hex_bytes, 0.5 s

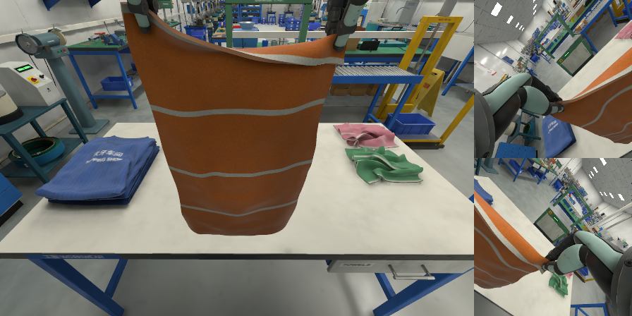R 115 33 264, 0 99 11, 0 -11 99, 1, tips 13 28 105, 16 42 105, 7 42 107. L -99 14 264, 0 98 20, 0 20 -98, 0, tips 13 -29 106, 18 -41 105, 3 -42 105. Base. Head 0 29. Camera 1331, 0 63 78, 100 0 0

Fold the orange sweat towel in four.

7FF4FBAA89047FE807FFF800800800800800800800800800808B3AA2A6DA8027FAFFF800800800800800800800800800800800800800800
